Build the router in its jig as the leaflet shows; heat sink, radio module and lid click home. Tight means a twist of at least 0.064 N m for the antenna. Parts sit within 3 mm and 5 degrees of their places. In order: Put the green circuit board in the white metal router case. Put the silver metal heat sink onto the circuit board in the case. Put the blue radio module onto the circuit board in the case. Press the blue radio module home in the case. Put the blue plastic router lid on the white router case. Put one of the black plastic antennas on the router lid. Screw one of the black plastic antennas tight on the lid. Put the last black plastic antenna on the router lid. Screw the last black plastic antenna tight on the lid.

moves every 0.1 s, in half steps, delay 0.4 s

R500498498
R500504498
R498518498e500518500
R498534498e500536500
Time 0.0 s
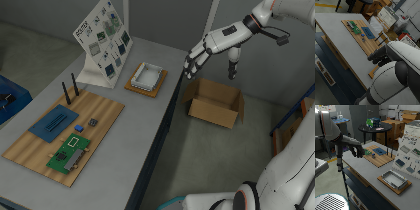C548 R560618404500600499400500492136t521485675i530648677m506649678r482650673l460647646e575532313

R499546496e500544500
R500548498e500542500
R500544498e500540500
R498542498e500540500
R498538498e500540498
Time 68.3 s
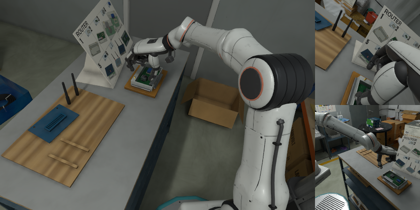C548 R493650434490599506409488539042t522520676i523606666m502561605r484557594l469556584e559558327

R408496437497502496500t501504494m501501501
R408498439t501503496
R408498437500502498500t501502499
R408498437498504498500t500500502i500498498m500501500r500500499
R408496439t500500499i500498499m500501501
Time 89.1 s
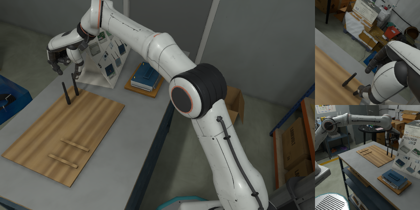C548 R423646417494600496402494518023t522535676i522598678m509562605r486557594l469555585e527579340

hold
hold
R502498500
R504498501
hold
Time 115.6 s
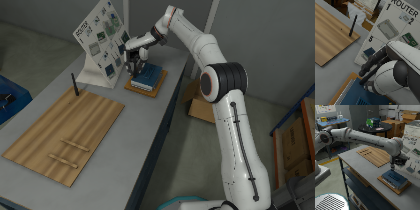C548 R488659450497599485402500518000t508553677i536575678m509564599r486558588l470558579e551588360

Rt511507498i496494497
Rt512508497i496494497
Rt512509497i495493497
Rt512510497i495492497
hold
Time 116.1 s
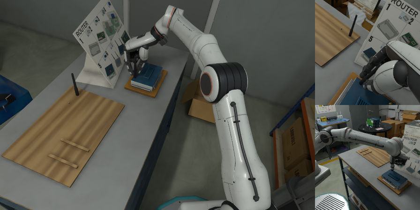C548 R488659450497599485402500518000t511552678i531575678m509564599r486558588l470558579e551588360

Rt510513496
Rt505501499i499502500
Rt503497499i499505500
Ri499506500
Rt497498500i503503500
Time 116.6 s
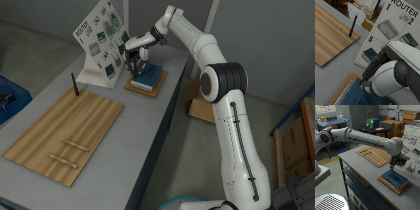C548 R488659450497599485402500518002t520548678i523578678m509564599r486558588l470558579e551588360

Rt490501500i509500500
Rt486505500i513495500
Rt488508500i511493500
Rt495508500i504492499
Rt503509499i497491498
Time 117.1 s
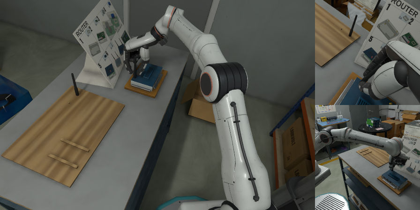C548 R488659450497599485402500518008t520545677i525584678m509564599r486558588l470558579e551588360

Rt508511499i494489497
Rt511507499i496493498
Ri497494498
R500500498i497494498
Rt511507498i496494497
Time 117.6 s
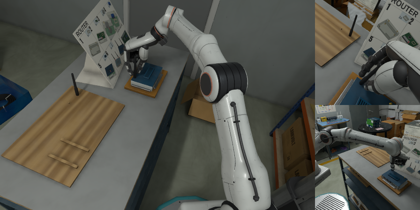C548 R488659450497599485402500518000t509554677i535574678m509564599r486558588l470558579e551588360

Rt511508498i495494497
Rt512509497i495493496
Rt512510497i496493497
Rt511511497i496492497
Rt511512497
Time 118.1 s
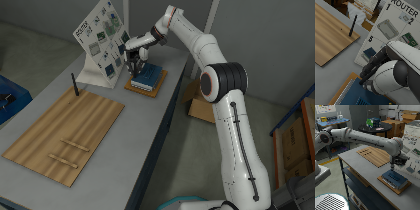C548 R488659450497599485402500518000t512551677i531575678m509564599r486558588l470558579e551588360

Rt506501499i497502500
Rt505498499i499504500
Rt503497499i499505500
Rt499497500i501504500
Rt492499500i507501500
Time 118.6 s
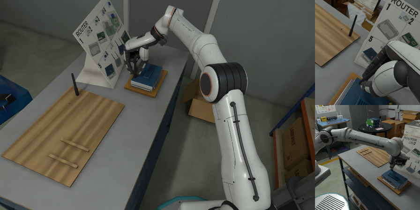C548 R488659451497599485402500518002t519548678i523579678m509564599r486558588l470558579e551588360

Rt487504500i512497500
Rt487508500i513493500
Rt492508500i507493500
Rt501509500i500492499
Rt507510499i495490497
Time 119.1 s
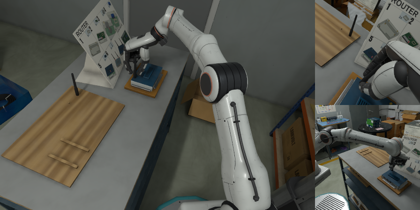C548 R488659450497599485402500518008t517545677i527584678m509564599r486558588l470558579e551588360

Rt509510499i494489497
Rt510506499i496494498
Rt510506499
Rt511506498i497494497
Rt511507498i496494497
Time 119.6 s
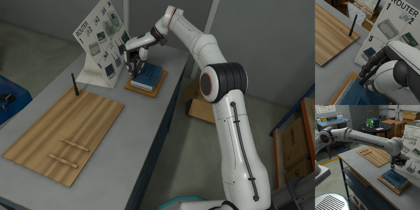C548 R488659450497599485402500518000t509555677i534573678m509564599r486558588l470558579e551588360

Rt512508497i495494496
Rt513509497i495493496
Rt513510497i496492497
Rt511512497
hold
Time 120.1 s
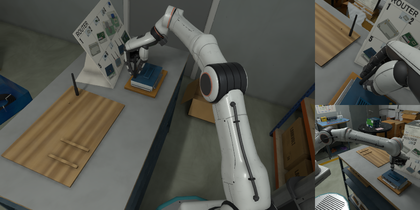C548 R488659450497599484402500518000t512551677i530576678m509564599r486558588l470558579e551588360

Rt504499499i498503500
R501498496t503496499i498506500
Ri499505500
Rt496498500i505503500
Rt489502500i510498500
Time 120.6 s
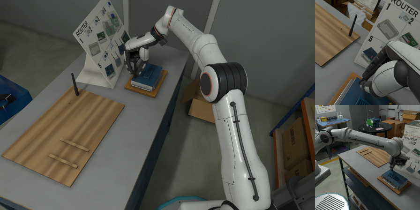C548 R488659451497599485402500518002t520548678i524579678m509564599r486558588l470558579e551588360

Rt486506500i513495500
Rt489508500i509493500
Rt497508500i503492499
Rt505510500i497490498
Rt509511499i494489497
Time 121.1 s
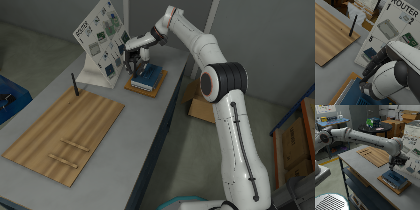C548 R488659450497599485402500518006t514546677i530582678m509564599r486558588l470558579e551588360

Rt510507499i496494498
Rt510506499i497494498
Ri497494497
Rt511507498i496494497
Rt511508497i495494496
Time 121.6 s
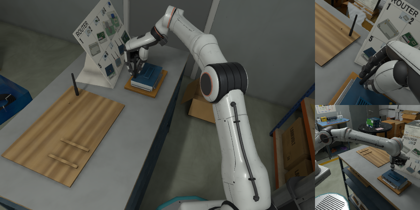C548 R488659450497599485402500518000t509554677i534573678m509564599r486558588l470558579e551588360

Rt512509497i495493497
Rt512510497i496492497
Rt512511497i497491497
hold
Rt505500499i497502500
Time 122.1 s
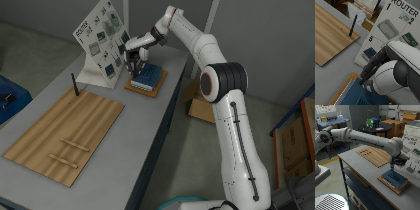C548 R488659450497599484402500518000t513550677i529577678m509564599r486558588l470558579e551588360

Rt503498499i498505500
Rt502497499i499505500
Rt498498500i503503500
Rt491500500i508500500
Rt486504500i512496500
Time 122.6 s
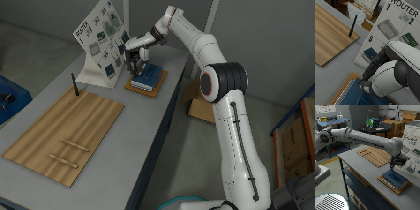C548 R488659450497599484402500518004t522547677i523581678m509564599r486558588l470558579e551588360

Rt487507500i511494500
Rt494508500i506493499
Rt502509499i499491498
Rt508511499i495489497
Rt509510499i494490498
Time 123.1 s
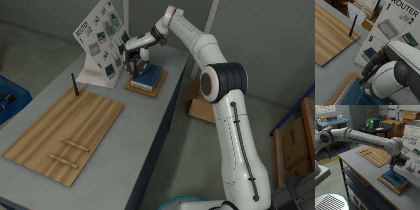C548 R488659450497599485402500518004t511547677i533581679m509564599r486558588l470558579e551588360

Rt510506499i496494498
Ri497495498
Rt511506498i497495497
Rt512507498i496494497
Rt512508498i495494497
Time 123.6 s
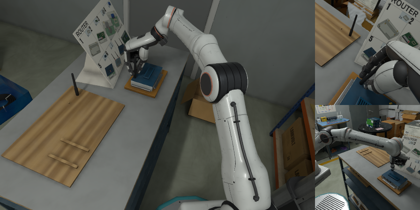C548 R488659450497599485402500518000t509554677i533573678m509564599r486558588l470558579e551588360

Rt512510497i495493496
Rt511511497i496492497
Rt510512497
Rt509513496
Rt505499499i499503500
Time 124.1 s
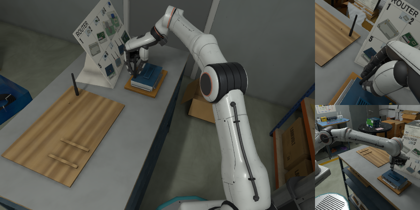C548 R488659450497599485402500518000t515549677i528577678m509564599r486558588l470558579e551588360

Rt504496500i499506500
Rt501496500i500505500
Rt493498500i505502500
Rt487503500i511497500
Rt486507500i513494500
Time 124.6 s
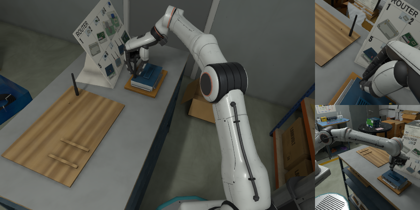C548 R488659450497599485402500518004t522547677i523580678m509564599r486558588l470558579e551588360

Rt491508500i508493500
Rt499509499i501492499
Rt506510499i496490498
Rt510511499i495489497
Rt510507499i496494498
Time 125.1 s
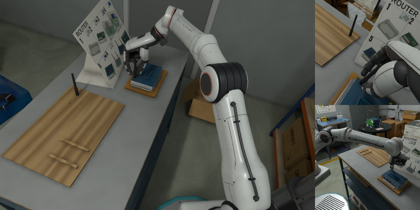C548 R488659450497599485402500518001t508549677i536580679m509564599r486558588l470558579e551588360

Rt510506499
Rt510506498i496494497
Rt511507498i496494497
Rt511508497i495494496
Rt512509497i496493496
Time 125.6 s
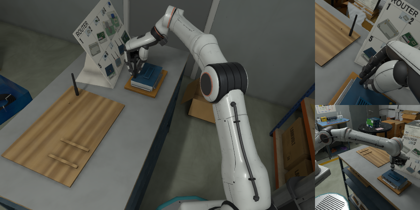C548 R488659450497599485402500518000t510553677i533574679m509564599r486558588l470558579e551588360

Rt512510497i496492497
Rt512511497i497491497
hold
Rt504500499i498502500
Rt502497499i499505500
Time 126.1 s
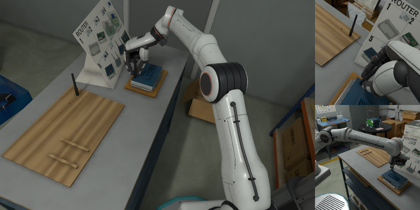C548 R488659450497599484402500518000t515549677i527578678m509564599r486558588l470558579e551588360

Rt502496500i500505500
Rt497498500i504503500
R500500498t490501500i509500500
Rt486506500i512495500
Rt488508500i511493500
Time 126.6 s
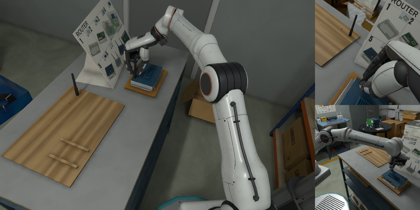C548 R488659450497599485402500518005t522546677i522582678m510564599r486558588l470558579e551588360

Rt495508499i504492499
Rt504509499i498491498
Rt509510499i494489497
Rt511507500i496493498
Ri497494498
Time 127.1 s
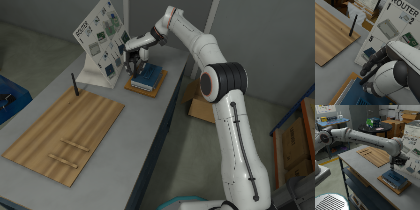C548 R488659450497599485402500518000t507551677i537578679m509564599r486558588l470558579e551588360

Rt510507499i496495498
Rt511507498i496494497
Rt511508498i495494497
Rt512509497i496493496
Rt512510497i495493497
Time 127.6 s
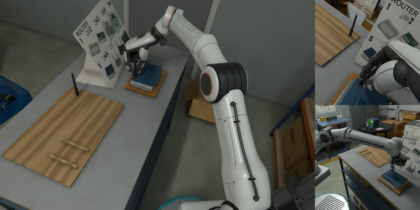C548 R488659450497599485402500518000t510553677i533574678m509564599r486558588l470558579e551588360

Rt512511497i496492497
Rt511512496
Rt506501499i498501500
Rt504498499i499504500
Rt503497500i500505500
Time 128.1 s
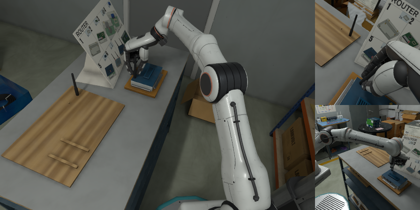C548 R488659450497599485402500518001t515549677i525578678m509564599r486558588l470558579e551588360

Rt500498500i502504500
Rt493500500i507501500
Rt487504500i511497500
Rt486507500i512493500
Rt492508500i507493500
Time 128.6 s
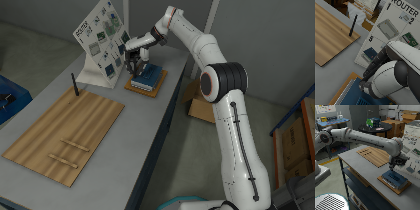C548 R488659450497599485402500518006t523545677i523583678m510564599r486558588l470558579e551588360

Rt500509499i500492498
Rt507510498i495490497
Rt510511498i495489497
Rt510506500i496494499
Rt510506499
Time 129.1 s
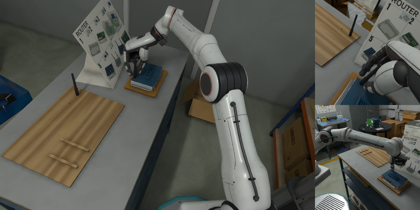C548 R488659450497599485402500518000t507552677i537577678m509564599r486558588l470558579e551588360

Rt511507498i496495497
Rt512508498i496494497
Rt512509497i495494496
Rt512510497i495493497
Rt512511497i496492497
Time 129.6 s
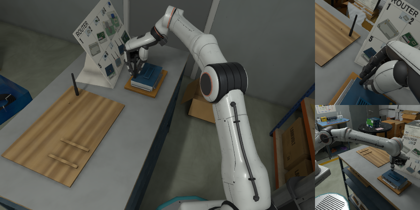C548 R488659450497599485402500518000t510552677i532574679m509564599r486558588l470558579e551588360

hold
Rt510513496
Rt505500499i499503500
Rt504496499i499506500
Rt501496500
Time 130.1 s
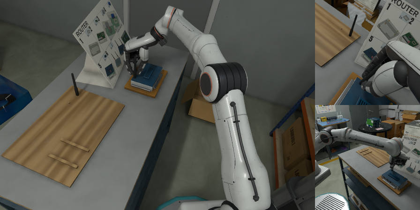C548 R488659450497599485402500518001t517548678i524578678m509564599r486558588l470558579e551588360

Rt495498500i504503500
Rt489502500i510498500
Rt486507500i513494500
Rt490508500i510492500
Rt497508500i502492499
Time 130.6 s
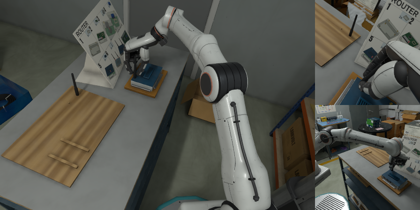C548 R488659450497599484402500518008t522544677i523584678m509564599r486558588l470558579e551588360

Rt505510499i496491498
Rt509511499i494489497
Rt510507499i496494498
Rt510507499
Ri497495497
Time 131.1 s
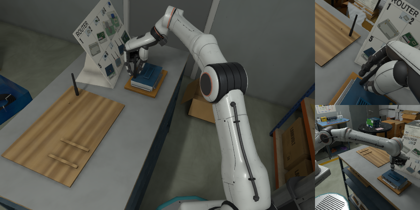C548 R488659450497599485402500518000t508553677i536575678m509564599r486558588l470558579e551588360

Rt511507498i496494497
Rt511508497i495494497
Rt512509497i495493497
Rt512510497i496492497
R502498498t512512497i497492497
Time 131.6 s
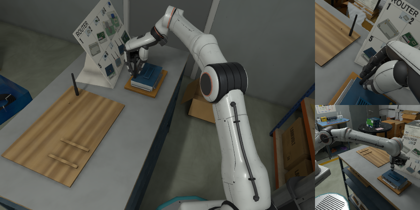C548 R488659450497599485402500518000t511552678i532575678m509564599r486558588l470558579e551588360

Rt511513496
Rt506501499i498502500
Rt503498499i499505500
Rt502497500i499506500
Rt498498500i502504500
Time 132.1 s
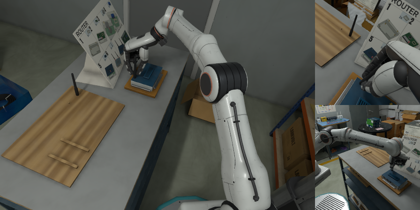C548 R488659450497599485402500518002t519548678i524578678m509564599r486558588l470558579e551588360

Rt491500500i508500500
Rt486504500i512496500
Rt487507500i512493500
Rt494508499i506493499
Rt502509499i499491498
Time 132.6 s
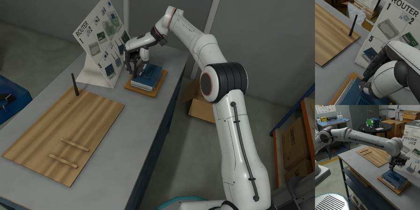C548 R488659450497599485402500518008t521545677i524584678m509564599r486558588l470558579e551588360

Rt508511498i494489497
Rt510511499i495490498
Rt510507499i497494498
Rt510506499i497495498
Rt511507498i496495497
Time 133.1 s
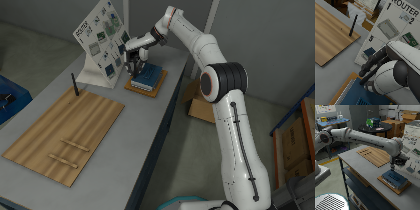C548 R488659450497599485402500518000t508553677i535574677m509564599r486558588l470558579e551588360

Rt512507498i496494497
Rt512508498i495494497
Rt512510497i495493497
Rt512511497i496492497
hold
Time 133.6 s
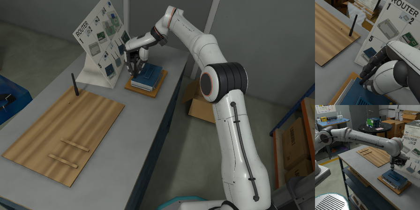C548 R488659450497599485402500518000t511552677i531575678m509564599r486558588l470558579e551588360

Rt510513496
Rt505499499i498504500
Rt504496499i498506500
Rt501497500i500505500
Rt494499500i506502500
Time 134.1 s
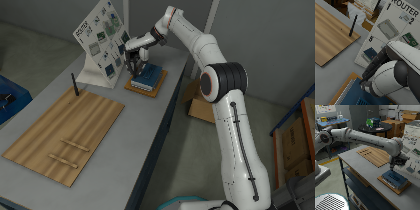C548 R488659450497599485402500518002t518548678i524578678m509564599r486558588l470558579e551588360

Rt488503500i511498500
Rt486507500i513494500
Rt491508500i508493500
Rt499508500i501492499
Rt506510499i496490497
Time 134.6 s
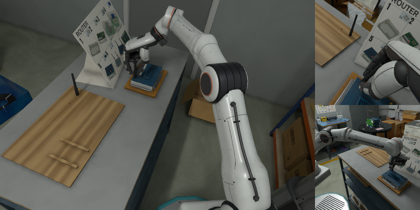C548 R488659450497599484402500518007t518545677i527583678m509564599r486558588l470558579e551588360

Rt509511499i494489497
Rt510507499i496494498
hold
R500500498t511507498i497495497
Rt511507498i496494497
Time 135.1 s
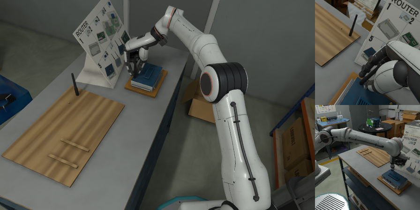C548 R488659450497599485402500518000t509554677i535573677m509564599r486558588l470558579e551588360

Rt511508497i495494497
Rt512509497i495493497
Rt512510497i495492497
Rt512512497
Ri499491497
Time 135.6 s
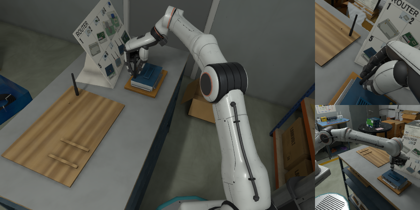C548 R488659450497599485402500518000t512551677i530576678m509564599r486558588l470558579e551588360

Rt504501499i499503500
Rt502497499i499505500
Ri499506500
Rt497498500i504503500
Rt490501500i509500500
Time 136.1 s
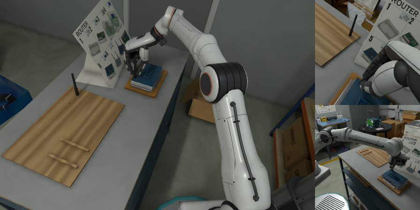C548 R488659450497599485402500518002t521548678i523578678m509564599r486558588l470558579e551588360

Rt486505500i513495500
Rt488507500i511493500
Rt495508500i504492500
Rt504510499i498491498
Rt509511499i494489497
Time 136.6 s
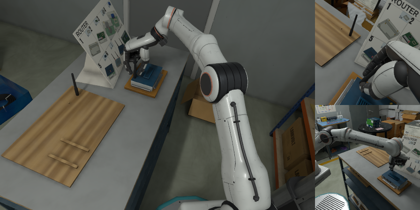C548 R488659450497599485402500518007t515546677i529583678m509564599r486558588l470558579e551588360

Rt511507500i495493498
Rt510506499
Ri497494497
Rt510507498i496494497
Rt511508497i495494496
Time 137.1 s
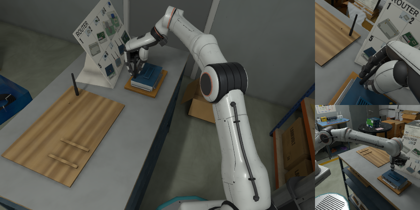C548 R488659450497599485402500518000t509554677i534573678m509564599r486558588l470558579e551588360

Rt512509497i495493497
Rt512510497i496492497
Rt512511497i497492497
hold
Rt506501499i498502500
